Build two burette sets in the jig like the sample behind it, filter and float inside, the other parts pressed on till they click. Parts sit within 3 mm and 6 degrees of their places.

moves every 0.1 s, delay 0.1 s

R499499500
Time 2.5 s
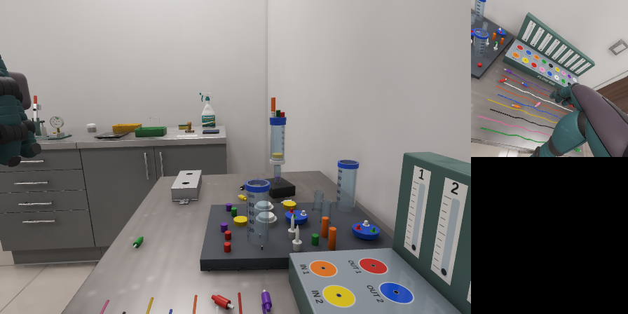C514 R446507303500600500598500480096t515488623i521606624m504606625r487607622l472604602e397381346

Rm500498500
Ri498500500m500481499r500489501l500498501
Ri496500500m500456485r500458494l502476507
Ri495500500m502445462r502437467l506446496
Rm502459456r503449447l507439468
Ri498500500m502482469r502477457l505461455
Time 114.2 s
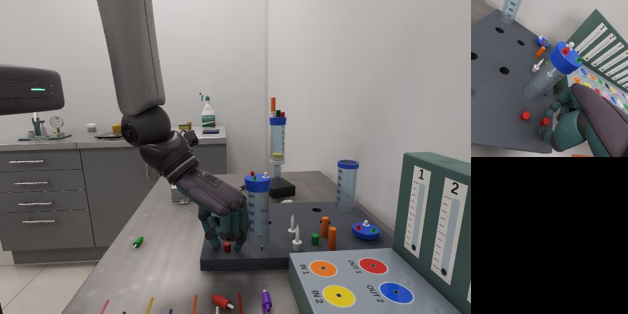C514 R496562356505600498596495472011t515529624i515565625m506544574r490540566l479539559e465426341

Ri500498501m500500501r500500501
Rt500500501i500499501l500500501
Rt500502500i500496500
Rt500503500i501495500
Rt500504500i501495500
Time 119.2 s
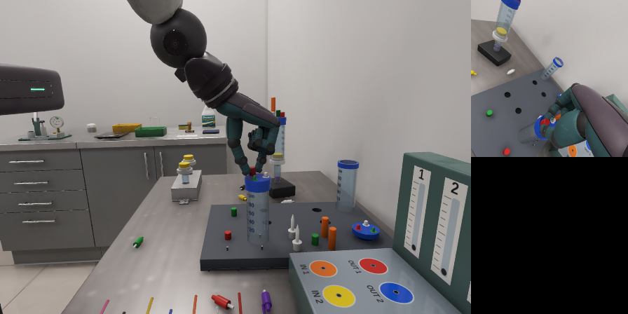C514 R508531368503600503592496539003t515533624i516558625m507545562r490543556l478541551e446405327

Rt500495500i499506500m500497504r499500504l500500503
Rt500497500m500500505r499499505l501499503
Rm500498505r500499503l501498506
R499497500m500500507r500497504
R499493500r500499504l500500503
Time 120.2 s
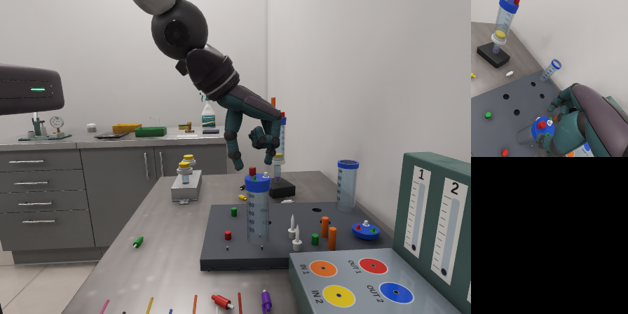C514 R509528368503600503592496539028t515517624i515577625m506544573r490540566l478539559e444402328

R517493507
R515498506499500502500
R510502504
R506503502
hold
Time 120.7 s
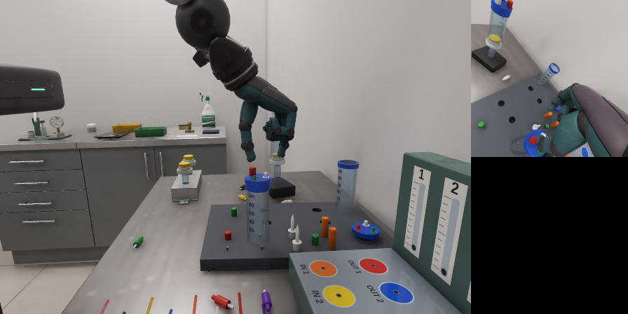C514 R515526371499600502592500539030t515516624i515577625m506544574r490540566l479539559e446402333

R500501500
hold
hold
hold
R499501499
R499503499
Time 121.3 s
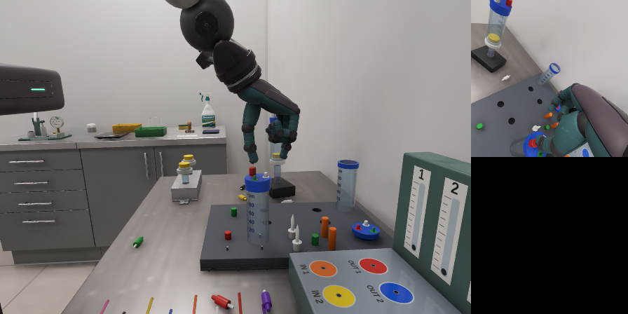C514 R516527371499600501592500539030t515516624i515577625m506544574r490540566l479539559e447402333

R499505499
R499506500
hold
R499502500
hold
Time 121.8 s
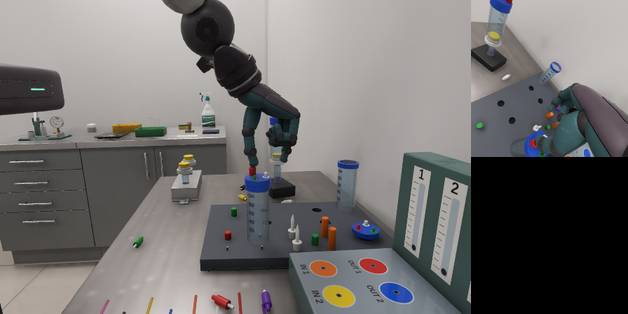C514 R516528371499600501592500539030t515515624i515577625m506544574r490540566l479539559e448404333

hold
R498505500
R498508500
R498511500t500501500
R498514499t500502501
R498514499
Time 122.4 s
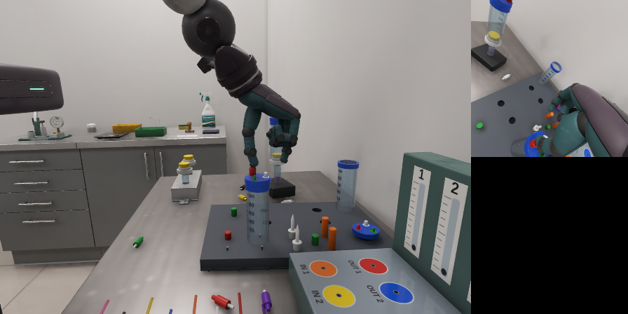C514 R516529371499600501592501539030t515515624i515577625m506544574r490540566l479539559e449404334

R498512499501500499500
R497509499
R497506499t500503501
R497503499
R498501499
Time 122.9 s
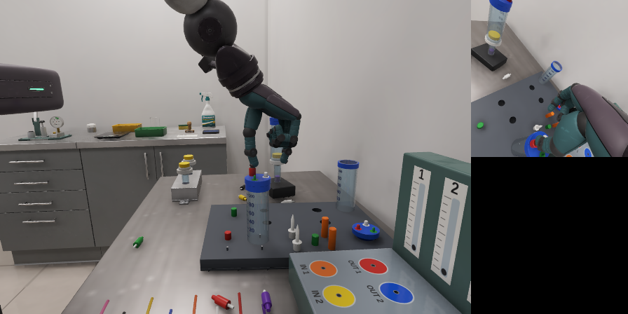C514 R516529371498600501592502539030t515515625i515577625m506544574r490540566l479539559e449404334

R498501499t500503500
hold
hold
R498500500
R498499500
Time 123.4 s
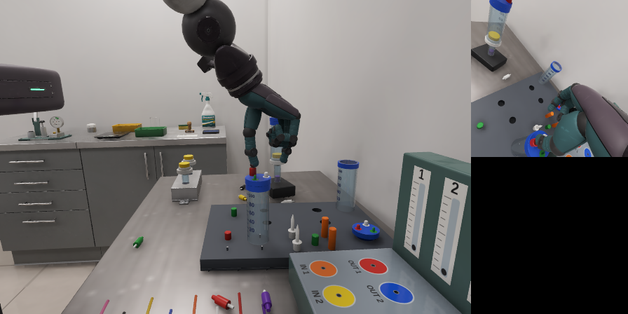C514 R516528371498600502592501539029t515517625i515577625m506544574r490540566l479539559e449404333

R499498500t499501499
R499496499
R501492499
R504489498t500506500i500494500
R514492496500501499500t500510500i500488500
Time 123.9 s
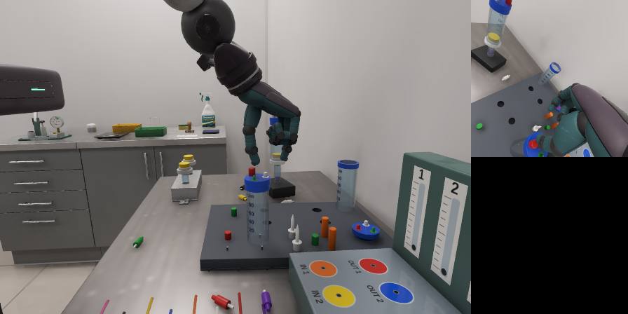C514 R517527371499600502592500539027t515518624i515577625m506544574r490540566l479539559e448403333

R525498493500502499500t500501500i500499500
R536510490500503498500t501506499i501494499m500500499r500501499
R543521488500503498500t500503500i500496500m500500501r500500501
R543534488500503497500t500503500i499496500m500500501r500500501
R540543489500504497500t500502501i499497501m500500501
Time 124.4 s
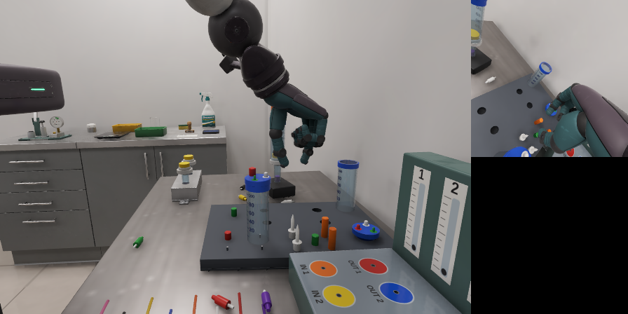C514 R529530368501600502593499537014t515527624i516567625m506543574r490540566l479539559e452408333

R531549491500504497500t500503500i500495499m500500499r500500499
R523550493500504497500t500501500i500498500m500500499r500501500
R514547496
R507541497500502498500m500500501
R502532499
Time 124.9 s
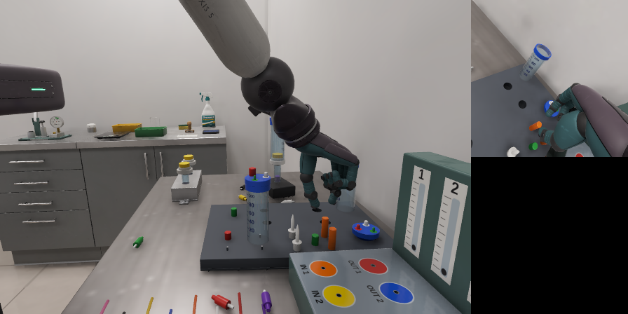C514 R541549366504600502595496532011t515528624i515565626m506543574r490541566l479539559e463427333

R500523499
R499514499r500499500
hold
hold
hold
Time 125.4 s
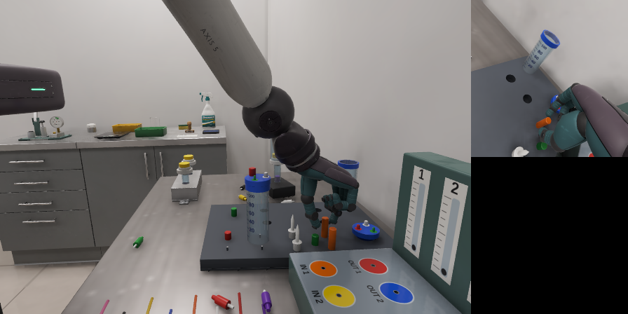C514 R541557365505600502595495532011t515528624i515565626m506543575r490540566l479539559e466435332

R499499500
hold
Rt500502500i500497499
Rt500507499i501492498m500500498r500501498l500500499
R500499500t500504500i501495500m500501500r500501500l500500501
Rt500503501
Rt500502501i500499501m500500501r500500501
Rt500504500i500496500
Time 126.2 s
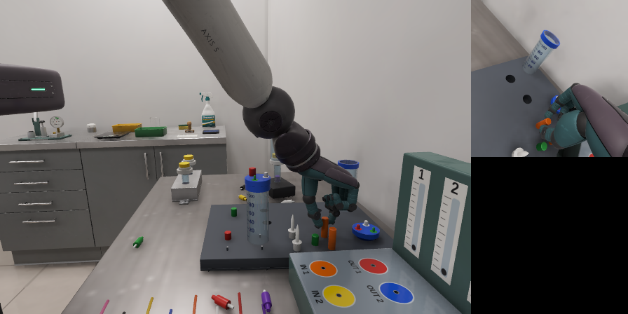C514 R541557366505600502595495532004t515533624i516560625m506544574r490541566l478539560e466435332

Rt500506500i500495500
Rt500502500i500498500
Rt500507498i501494498m500500499r500500499l501500499
Rt501512495i502488495m500500497r500500497l501500497
Rt502516494i503485494
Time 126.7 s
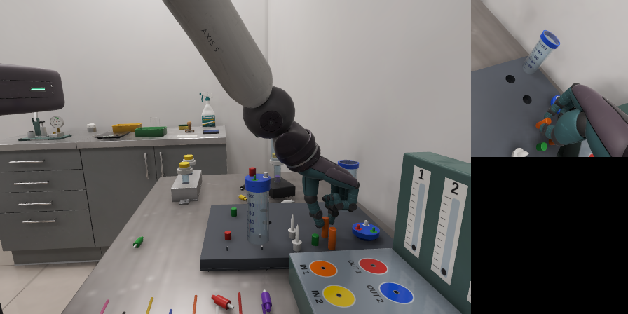C514 R541557366505600502595495532000t515535625i516557626m506544574r490541566l479539559e466435333

Rm500500497r500500497l501500497
R498496499t502516494i503485494m500500497r500500497l501500497
R498490499i502485494m500500497r500500497
R494482496t502516495m500500497r500500497l500500498
R487475492m500500497r500500497l500500498
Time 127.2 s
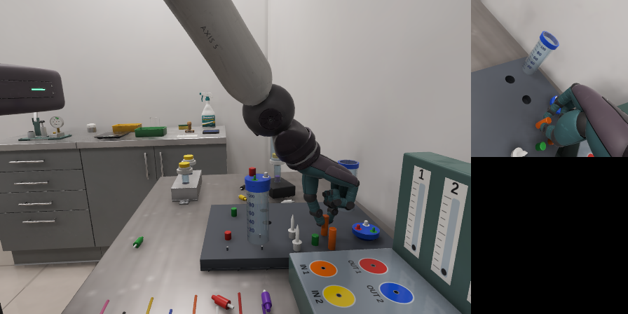C514 R541555365505600502595495532000t515536624i517557625m506544569r490540561l479539555e465434332

R478472487
R472472483m500500497r500501497l500501498
R469475481
R470480482500500500500m500500497
R474486485
